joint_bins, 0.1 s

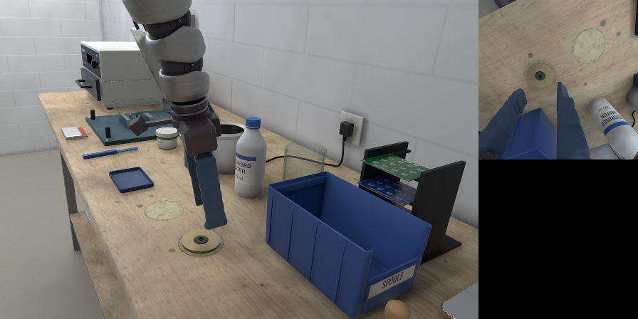R joints -8 15 4 24 -6 10 19, 613 57 72, 19 5 -98, 21 97 9, 75. Torso joints 291. Camera 321 -526 416, 50 79 -37, 85 -52 4

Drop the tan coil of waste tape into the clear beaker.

128 128 128 128 128 128 128 165 128
